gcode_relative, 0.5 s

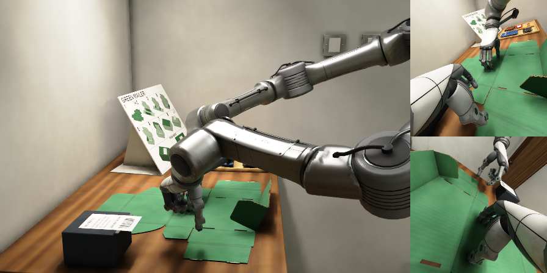R 721 -41 18, 2 1 -100, 21 98 1, 82, tips 11 2 134, 25 99 135, 6 101 135, -11 100 131. L 693 176 61, -14 -23 -96, -66 74 -8, 39, tips 12 -10 132, 16 -85 125, 7 -47 80, -10 -44 72. Base. Camera 538 1118 463, 12 -97 -22, -99 -13 -1

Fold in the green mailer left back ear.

T1 G91 G1 X0.0 Y0.0 Z0.0 A0.0 B0.0 C0.0 S66.6
T1 M100 (thumb) 0.0 1.4 -0.5
T1 M100 (middle) 0.0 -1.0 -0.1
T2 G91 G1 X23.0 Y-18.4 Z4.3 A4.6 B-10.5 C-29.7 S30.0
T2 M100 (thumb) 1.4 -4.5 -4.9
T2 M100 (index) 0.2 2.0 -1.4
T2 M100 (ring) -1.0 0.0 -0.1
